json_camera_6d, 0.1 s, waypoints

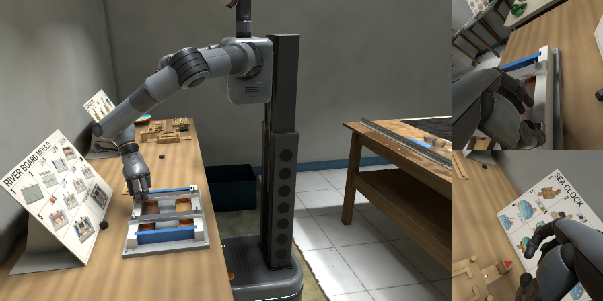R -388 -265 1752, 2 94 35, -75 25 -62, 11, tips 17 27 108, 26 65 109, 6 44 75, -13 40 66. L -293 145 1053, 1 93 36, -63 -27 73, 38, tips 20 -19 124, 26 -73 124, 6 -73 124, -13 -40 67. Base. Camera 590, -2 -93 -36
{"right": {"position": [-0.388, -0.265, 1.752], "rotation": [0.666, 0.250, -0.703, -0.746, 0.251, -0.617], "gripper": 0.011, "thumb": [0.017, 0.027, 0.108], "index": [0.026, 0.065, 0.109], "middle": [0.006, 0.044, 0.075], "ring": [-0.013, 0.040, 0.066]}, "left": {"position": [-0.293, 0.145, 1.053], "rotation": [-0.777, 0.232, -0.585, -0.629, -0.271, 0.729], "gripper": 0.038, "thumb": [0.020, -0.019, 0.124], "index": [0.026, -0.073, 0.124], "middle": [0.006, -0.073, 0.124], "ring": [-0.013, -0.040, 0.067]}, "base": [0.000, 0.000, 0.000]}

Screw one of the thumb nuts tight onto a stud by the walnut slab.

{"right": {"position": [-0.386, -0.266, 1.753], "rotation": [0.666, 0.250, -0.703, -0.746, 0.249, -0.618], "gripper": 0.011, "thumb": [0.017, 0.026, 0.108], "index": [0.026, 0.066, 0.109], "middle": [0.006, 0.044, 0.074], "ring": [-0.013, 0.040, 0.066]}, "left": {"position": [-0.291, 0.140, 1.063], "rotation": [-0.788, 0.230, -0.572, -0.616, -0.269, 0.741], "gripper": 0.042, "thumb": [0.015, -0.014, 0.124], "index": [0.026, -0.073, 0.124], "middle": [0.006, -0.073, 0.124], "ring": [-0.013, -0.040, 0.066]}, "base": [0.000, 0.000, -0.001]}
